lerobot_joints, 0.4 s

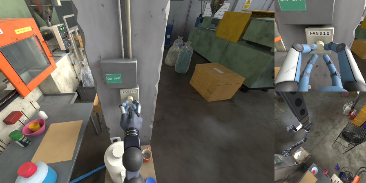R joints 1 31 93 0 -34 135, 695 -11 1289, 100 -1 0, -1 -70 -71, 31, tips 0 -24 146, 24 0 146, -1 22 146, -22 0 146. Torso joints 516. Base. Head -5 38. Camera 286 -8 1698, 78 -7 -62, -9 -100 0
{"j1.pos": 1.0, "j2.pos": 30.7, "j3.pos": 93.2, "j4.pos": -0.3, "j5.pos": -33.9, "j6.pos": 135.4, "grip.pos": 20, "thumb_x.pos": 0.0, "thumb_y.pos": -24.1, "thumb_z.pos": 145.9, "index_x.pos": 23.8, "index_y.pos": 0.3, "index_z.pos": 146.0, "middle_x.pos": -0.7, "middle_y.pos": 22.5, "middle_z.pos": 145.6, "ring_x.pos": -22.3, "ring_y.pos": 0.0, "ring_z.pos": 146.1, "t1.pos": 515.6, "forward.pos": 0.0, "left.pos": 0.0, "turn_left.pos": 0.0, "pan.pos": -5.3, "tilt.pos": 38.1}

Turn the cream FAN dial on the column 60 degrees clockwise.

{"j1.pos": 1.2, "j2.pos": 20.5, "j3.pos": 111.0, "j4.pos": -0.6, "j5.pos": -41.5, "j6.pos": 135.6, "grip.pos": 43, "thumb_x.pos": 0.0, "thumb_y.pos": -41.8, "thumb_z.pos": 146.2, "index_x.pos": 40.9, "index_y.pos": 0.3, "index_z.pos": 146.2, "middle_x.pos": -0.5, "middle_y.pos": 41.1, "middle_z.pos": 145.9, "ring_x.pos": -41.0, "ring_y.pos": 0.0, "ring_z.pos": 146.4, "t1.pos": 515.6, "forward.pos": 0.0, "left.pos": 0.0, "turn_left.pos": 0.0, "pan.pos": -5.2, "tilt.pos": 38.2}
